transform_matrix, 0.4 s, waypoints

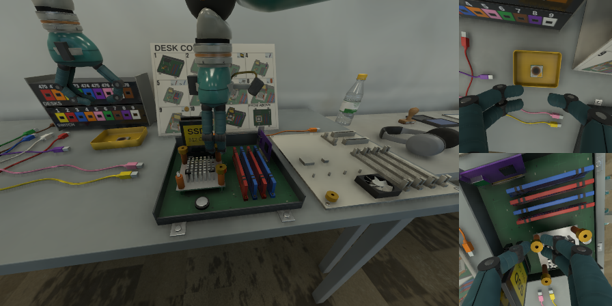R 486 -29 72, 1 -1 -100, -98 20 -1, 14, tips 0 -16 146, 12 16 146, -12 16 147. L 647 264 126, 9 1 -100, 6 -100 -1, 33, tips 0 26 130, 12 -24 131, -12 -25 131. Base. Head -8 33. Camera 196 -12 235, 83 -12 -54, -14 -99 0
right matrix: -0.198 -0.980 0.009 0.486 -0.980 0.198 -0.005 -0.029 0.003 -0.010 -1.000 0.072; gripper: 0.014; thumb: 0.000 -0.016 0.146; index: 0.012 0.016 0.146; middle: -0.012 0.016 0.147
left matrix: 0.994 0.062 0.089 0.647 0.061 -0.998 0.014 0.264 0.090 -0.008 -0.996 0.126; gripper: 0.033; thumb: 0.000 0.026 0.130; index: 0.012 -0.024 0.131; middle: -0.012 -0.025 0.131
base: 0.000 0.000 0.000
head: -0.141 0.575

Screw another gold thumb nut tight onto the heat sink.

right matrix: -0.478 -0.878 0.010 0.486 -0.879 0.478 -0.004 -0.029 -0.001 -0.010 -1.000 0.072; gripper: 0.000; thumb: 0.000 -0.012 0.145; index: 0.012 0.011 0.147; middle: -0.012 0.012 0.147
left matrix: 0.994 0.064 0.087 0.647 0.063 -0.998 0.016 0.263 0.088 -0.010 -0.996 0.126; middle: -0.012 -0.024 0.131
